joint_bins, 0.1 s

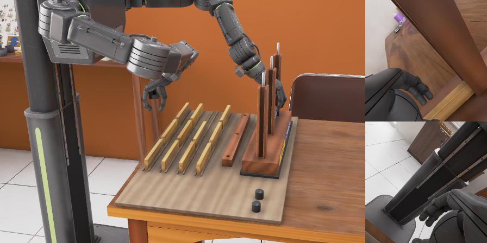R joints 77 19 -103 110 -70 80 85, 274 -15 896, 0 0 -100, -100 -4 0, 26, tips 13 21 104, 20 60 105, 5 60 105, -9 34 55, -18 33 50. L joints 93 23 -124 82 51 -43 85, 628 102 883, 2 0 -100, -100 3 -2, 30, tips 12 -17 104, 20 -60 105, 5 -60 105, -9 -34 52, -18 -33 47. Torso joints 753. Base. Camera 828 -1475 1479, -28 88 -38, 96 29 -3

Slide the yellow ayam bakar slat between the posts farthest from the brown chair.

128 128 128 128 128 128 128 94 128 128 128 128 128 128 128 128 128 128 128 128 128 128 128 129 139 130 139 126 133 114 96 128 128 128 128 128 128 128 128 128 128 128 128 128 128 129 128 128 128 128
